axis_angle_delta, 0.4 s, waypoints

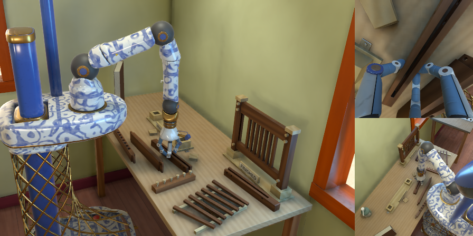R 409 -58 720, 0 0 -100, -95 -30 0, 24, tips 0 -29 146, 10 12 141, -10 12 141. Base. Camera -57 -1470 1635, 30 85 -44, 95 -32 4

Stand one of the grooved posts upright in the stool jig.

position: 0.0 0.0 0.5; rotation: -0.16 -0.22 -0.96 0.2; gripper: 0.8; thumb: 0.0 2.3 -0.9; index: -1.1 -1.3 -0.8; middle: 1.0 -1.3 -0.8
